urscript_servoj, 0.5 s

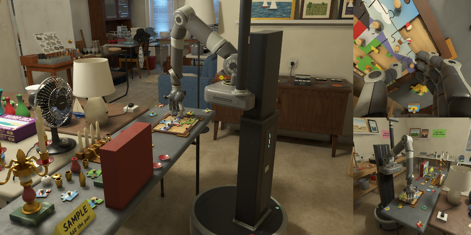R joints -15 46 -22 120 33 22 -22, 510 -49 39, 2 -6 -100, 93 -36 4, 24, tips 0 -24 176, 30 21 178, 0 23 178, -30 21 178. Torso joints 780. Base. Camera -743 1473 722, 60 -72 -34, -77 -63 -2
servoj([-0.2656, 0.8025, -0.3800, 2.0914, 0.5829, 0.3906, -0.3813])
rq_move(215)
set_thumb([0.000, -0.024, 0.176])
set_index([0.030, 0.021, 0.178])
set_middle([0.000, 0.023, 0.178])
set_ring([-0.030, 0.021, 0.178])
set_torso([0.780])
set_base([0.000, 0.000, 0.0000])

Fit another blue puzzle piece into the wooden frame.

servoj([-0.2761, 0.7710, -0.4040, 2.1044, 0.5569, 0.4162, -0.3808])
set_thumb([0.000, -0.025, 0.176])
set_index([0.030, 0.022, 0.178])
set_middle([0.000, 0.022, 0.178])
set_ring([-0.030, 0.022, 0.178])
